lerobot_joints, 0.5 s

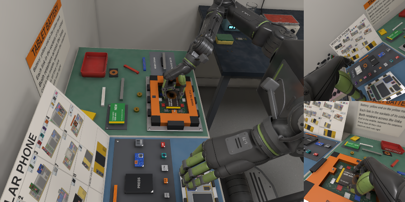R joints 96 65 -106 133 50 -47 94, 426 -137 25, 0 47 -88, 100 -1 0, 23, tips 16 20 124, 15 73 126, 7 43 67, -10 40 59, -21 40 54. L joints 113 70 -72 118 88 -97 47, 409 296 247, 0 0 -100, -100 0 0, 96, tips 15 12 123, 21 -106 124, 4 -106 125, -13 -107 122, -28 -104 102. Torso joints 334. Base. Camera 577 536 710, -7 -68 -73, -100 3 7
{"right_j1.pos": 95.6, "right_j2.pos": 65.4, "right_j3.pos": -105.9, "right_j4.pos": 132.6, "right_j5.pos": 49.6, "right_j6.pos": -46.9, "right_j7.pos": 93.7, "right_grip.pos": 24, "right_thumb_x.pos": 16.0, "right_thumb_y.pos": 20.1, "right_thumb_z.pos": 124.5, "right_index_x.pos": 15.4, "right_index_y.pos": 72.8, "right_index_z.pos": 125.6, "right_middle_x.pos": 6.7, "right_middle_y.pos": 43.4, "right_middle_z.pos": 66.7, "right_ring_x.pos": -9.6, "right_ring_y.pos": 40.1, "right_ring_z.pos": 59.1, "right_little_x.pos": -21.2, "right_little_y.pos": 39.7, "right_little_z.pos": 53.6, "left_j1.pos": 113.5, "left_j2.pos": 69.9, "left_j3.pos": -72.2, "left_j4.pos": 117.8, "left_j5.pos": 88.4, "left_j6.pos": -96.6, "left_j7.pos": 47.2, "left_grip.pos": 100, "left_thumb_x.pos": 15.1, "left_thumb_y.pos": 12.0, "left_thumb_z.pos": 123.1, "left_index_x.pos": 21.1, "left_index_y.pos": -105.7, "left_index_z.pos": 124.2, "left_middle_x.pos": 4.0, "left_middle_y.pos": -106.2, "left_middle_z.pos": 125.3, "left_ring_x.pos": -12.5, "left_ring_y.pos": -106.9, "left_ring_z.pos": 121.5, "left_little_x.pos": -28.1, "left_little_y.pos": -104.4, "left_little_z.pos": 102.2, "t1.pos": 334.2, "forward.pos": 0.0, "left.pos": 0.0, "turn_left.pos": 0.0}

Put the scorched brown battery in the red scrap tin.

{"right_j1.pos": 103.8, "right_j2.pos": 65.8, "right_j3.pos": -104.8, "right_j4.pos": 133.3, "right_j5.pos": 60.3, "right_j6.pos": -49.8, "right_j7.pos": 89.8, "right_grip.pos": 9, "right_thumb_x.pos": 15.4, "right_thumb_y.pos": 26.4, "right_thumb_z.pos": 123.0, "right_index_x.pos": 16.0, "right_index_y.pos": 65.0, "right_index_z.pos": 124.0, "right_middle_x.pos": 6.7, "right_middle_y.pos": 44.4, "right_middle_z.pos": 63.7, "right_ring_x.pos": -10.0, "right_ring_y.pos": 41.9, "right_ring_z.pos": 56.9, "right_little_x.pos": -21.2, "right_little_y.pos": 40.8, "right_little_z.pos": 51.5, "left_j1.pos": 113.6, "left_j2.pos": 69.8, "left_j3.pos": -72.1, "left_j4.pos": 117.7, "left_j5.pos": 88.4, "left_j6.pos": -96.7, "left_j7.pos": 47.2, "left_grip.pos": 100, "left_thumb_x.pos": 15.1, "left_thumb_y.pos": 12.0, "left_thumb_z.pos": 123.1, "left_index_x.pos": 21.1, "left_index_y.pos": -105.6, "left_index_z.pos": 124.2, "left_middle_x.pos": 4.0, "left_middle_y.pos": -106.2, "left_middle_z.pos": 125.3, "left_ring_x.pos": -12.5, "left_ring_y.pos": -106.9, "left_ring_z.pos": 121.5, "left_little_x.pos": -28.1, "left_little_y.pos": -104.4, "left_little_z.pos": 102.2, "t1.pos": 333.4, "forward.pos": 0.2, "left.pos": -0.2, "turn_left.pos": 0.0}
